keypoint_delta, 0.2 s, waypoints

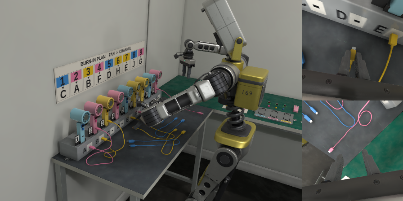R 267 575 1837, 0 100 -1, -46 1 89, 42. L -39 774 1451, -57 79 23, 36 -1 93, 11. Base. Camera 808, 2 39 92, 100 -6 0

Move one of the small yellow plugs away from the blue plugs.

R499500500 L537464449477499412507499431 B500500500
